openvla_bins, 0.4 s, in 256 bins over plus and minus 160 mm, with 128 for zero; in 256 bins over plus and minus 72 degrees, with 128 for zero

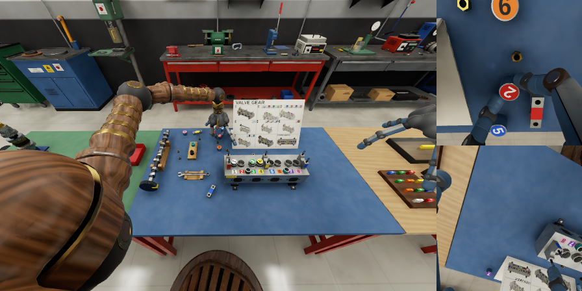R 640 27 517, 0 70 72, -94 -25 24, 195, tips 0 -110 179, 146 0 157, 0 109 179, -146 0 157. L 10 -69 991, 5 73 68, -76 47 -45, 26, tips 0 22 179, 145 0 158, 0 -23 179, -145 0 159. Base. Head 20 46. Camera 695, 0 -69 -72

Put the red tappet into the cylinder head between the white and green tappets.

128 128 128 128 128 128 255 128 128 128 128 128 128 128 128 128 128 128 128 125 104 97 128 128 128 14 128 126 127 120 128 134 128 130 127 137 128 135 128 128 128 128 128
